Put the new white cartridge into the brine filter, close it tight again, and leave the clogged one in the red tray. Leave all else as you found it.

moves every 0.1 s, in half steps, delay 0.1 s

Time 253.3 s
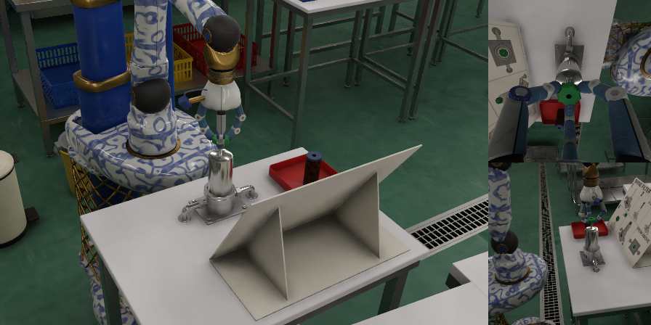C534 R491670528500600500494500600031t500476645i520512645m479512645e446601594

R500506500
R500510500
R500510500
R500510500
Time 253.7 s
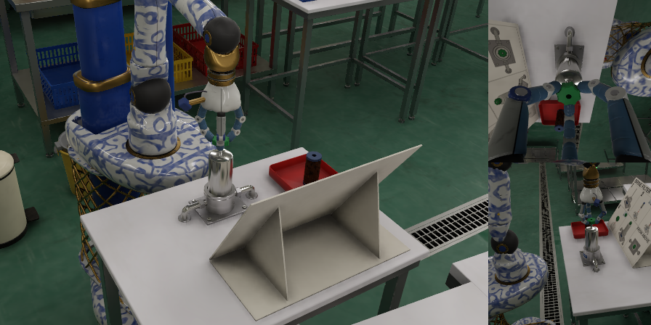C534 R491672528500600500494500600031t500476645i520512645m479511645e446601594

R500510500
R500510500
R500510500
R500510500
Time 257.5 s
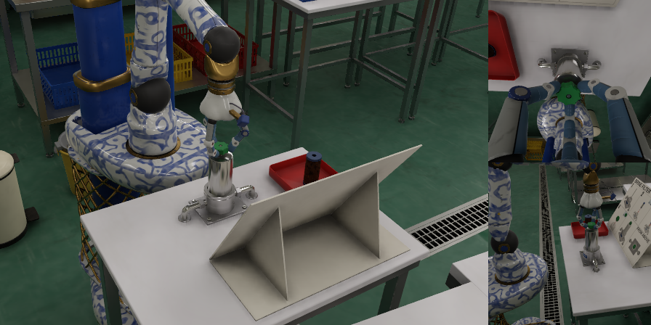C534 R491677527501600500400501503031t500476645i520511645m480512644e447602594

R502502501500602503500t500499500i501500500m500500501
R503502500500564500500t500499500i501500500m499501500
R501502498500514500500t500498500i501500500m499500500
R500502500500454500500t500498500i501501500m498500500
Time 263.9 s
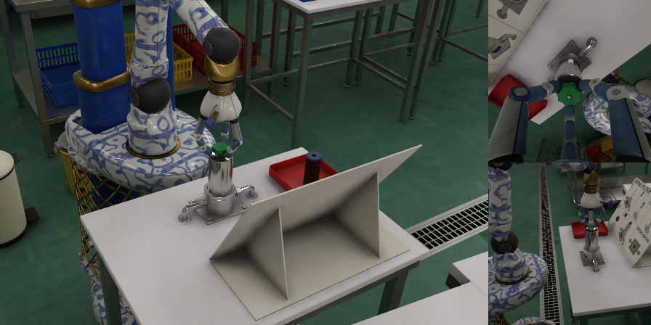C534 R491677527500600500421500562037t500474646i523513646m477514646e447602594

R500500500500388500500t500494500i504503500m496502500
R500500500500386500500i504502501
R500498500501386498500
R500498500501386498500
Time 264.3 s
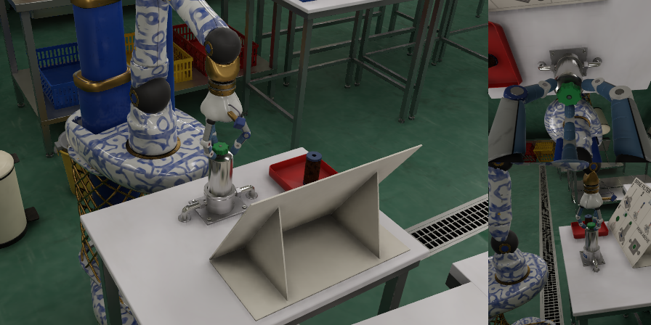C534 R491677527500600500400500493046t500469646i526515646m473515646e447602594

R500500500500386500500
R500500500500386500500
R500500500501388498500
R500500500501388498500
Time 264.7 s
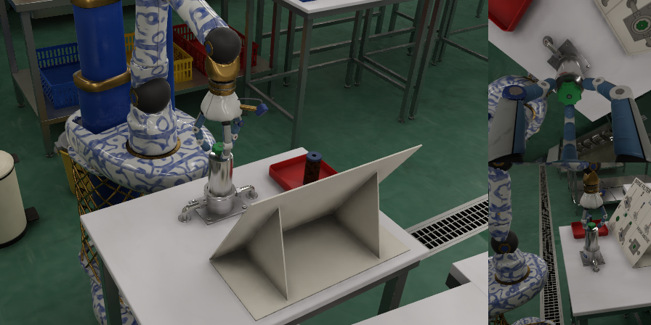C534 R491677527500600500451500413048t500468646i527515647m473516646e447602594

R500500500500386500500
R500500500500386500500
R500500500500386500500
R500500500501386498500
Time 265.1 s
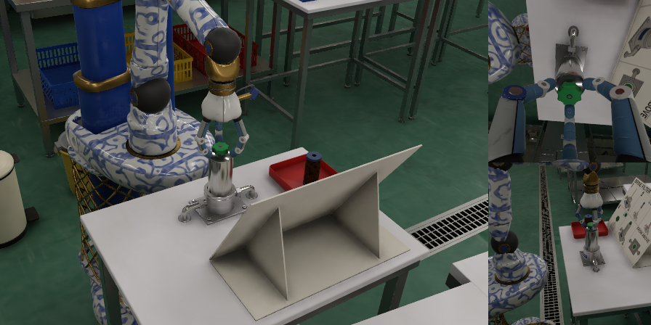C534 R491677527500600500535500406048t500468646i527515647m473516646e447602594

R500498500501388498500
R500498500500388500500
R500500500500386500500
R500500500500386500500
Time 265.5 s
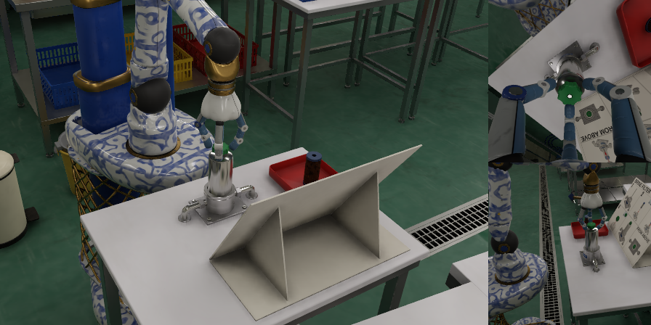C534 R491677527500600500590500457048t500468646i527515647m473516646e447602594

R498500499500386500500
R500500500500386500500
R500500500500386500500
R500500500501386498500
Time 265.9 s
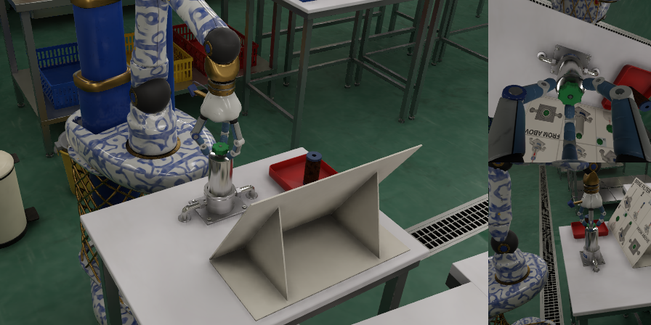C534 R491677527500600500586500552048t500468646i527515647m473516646e447602594

R500500500501388498500
R500500500498388499500t500502500i497499500m501499500
R500498500498386499500t500504500i496498500m503498500
R500498500500394500500i496498500
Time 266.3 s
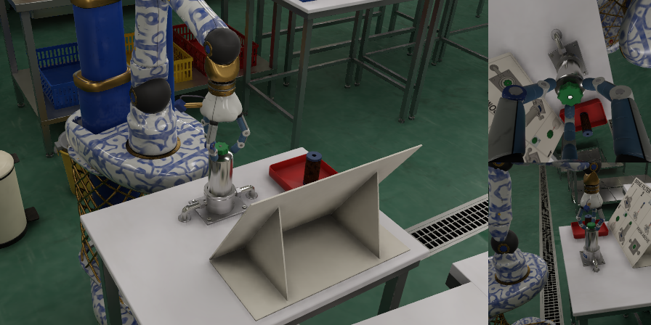C534 R491677527500600500526500596047t500468646i527515647m473516646e447602594

R500500500500436500500t500504500i496497500m503498500
R500500500500478500500t500504500i496498500m503498500
Rt500504500m503498500
R500500500m503498501
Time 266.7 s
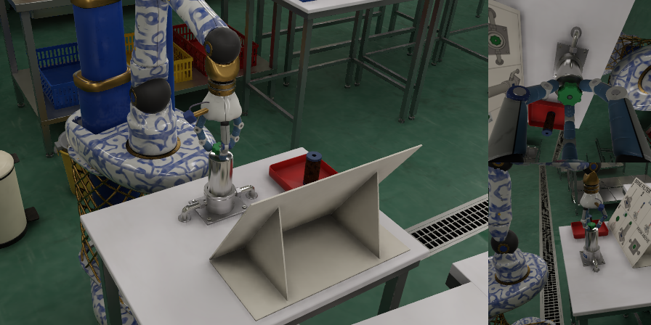C534 R491677527500600500475500597037t500473646i522513647m476513646e447602593

R500500500500510500500t500507497i489493495m509495496
R500500500500550500500t500515493i480488489m519490490
R500500500500592500500t500518492i476487486m522488487
R500498500500610500500m521487488
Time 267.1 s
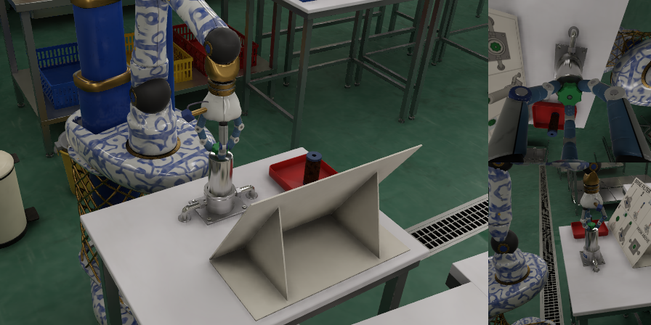C534 R491677527500600500502500600032t500476645i521510646m479513646e447602594

R500498500500614500500t500519491i472487484m523484486
R500498500500614500500t500521490i470486481m526483483
R501498498499614502500t500521489i469486480m527482482
R501498498500614503500i469486481
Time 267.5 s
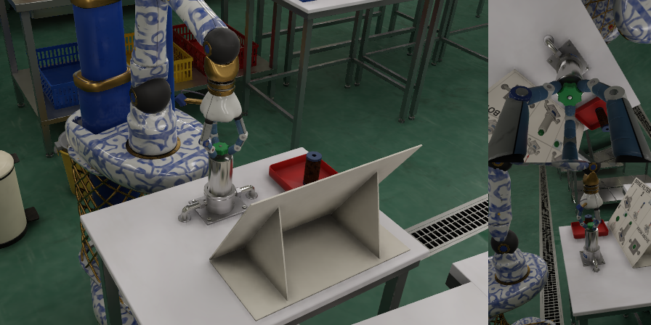C534 R491677527500600500578500563031t500477645i521510646m479513645e447602594

R501498498500614500500t500520490i470487482m526482483
R501498498500614500500
R501498498500614500500
R500498497500614500500
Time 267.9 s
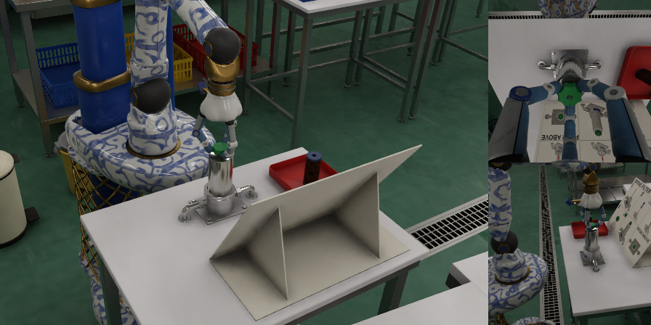C534 R491677528500600500600500491031t500477645i521510646m479513645e447602594

R500498497500614500500
R500498497499612502500t500521490i469488482
R500498497499614502500
R500498497500614500500
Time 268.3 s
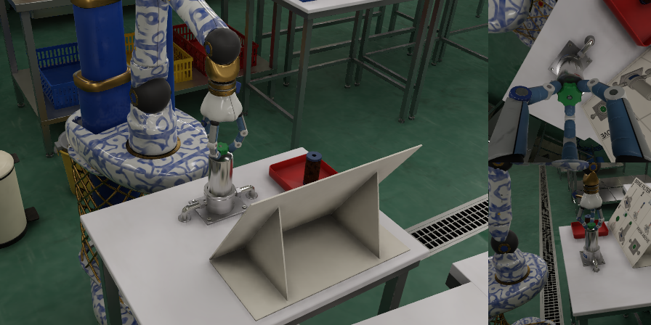C534 R491677528500600500558500418031t500477645i521510646m479512645e447602594

R497498498500614500500
R497498498499614502500
R497498498499614502500t500520490i470489483m526483484
R497498498500614500500
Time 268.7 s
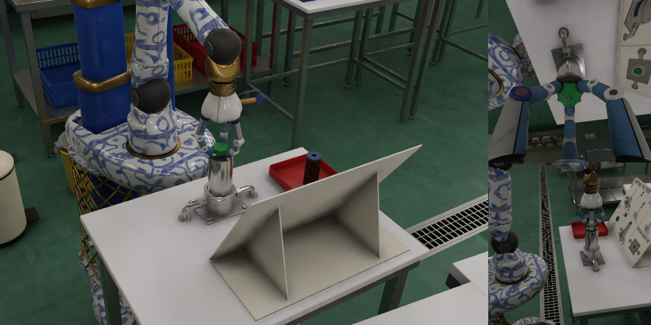C534 R491678527500600500463500407031t500476645i520510646m479512645e447602594

R497498500500614500500
R497498500499614502500
R497498500499614502500
R497498500500614500500
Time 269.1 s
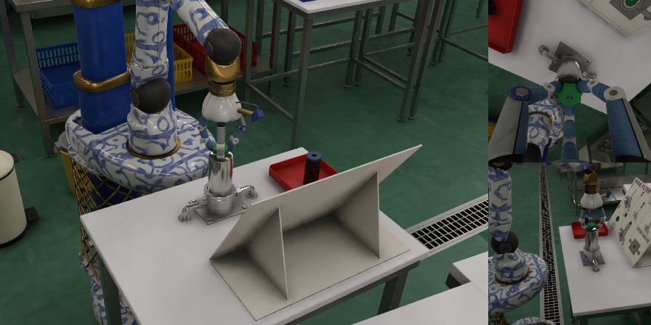C534 R491678527500600500405500469031t500476645i520511646m478512646e447602594

R497498500500614500500t500515494i478491489m520487489
R499498502502614501500t500505498i492497497m507495497
R499498502502604501500t500499500i501500500m500501500
R499500502500564500500t500499500i501501500m499501500
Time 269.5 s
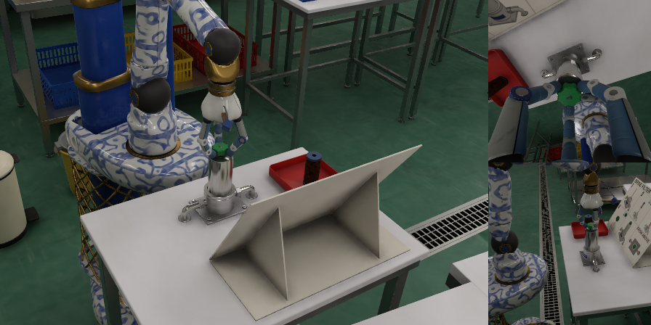C534 R491678527500600500415500553033t500476646i521511646m478512646e447602594

R499500502500514500500t500499500i501501500m499500500
R500500500500456500500t500498500i501502500m498500500
R500500500500408500500t500496500i502503500m496501500
R500498500500388500500m497502500
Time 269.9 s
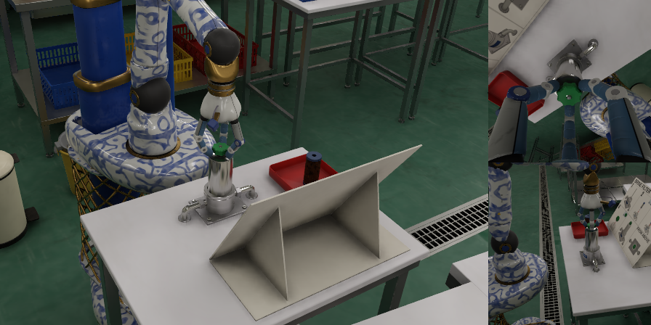C534 R491678527500600500412500547038t500473646i523512646m476513646e447602594

R500498500500386500500t500499500i502501500
R500500500500386500500t500499500i503502500
R500500500501386498500t500499500i503502500m499501500
R500500500501386498500t500498500
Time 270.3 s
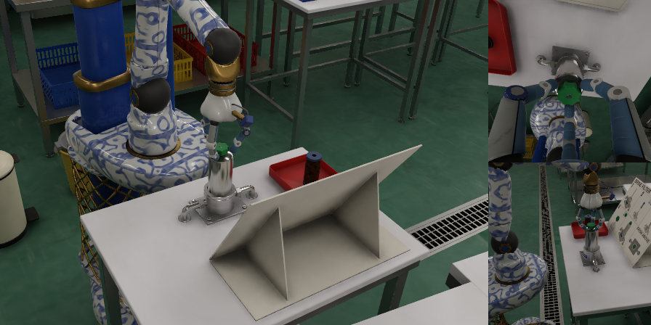C534 R491677527500600500404500472043t500470646i525514646m473515646e447602594

R500500500501386498500
R500500500500386500500
R500500500500388500500
R500500500501388498500
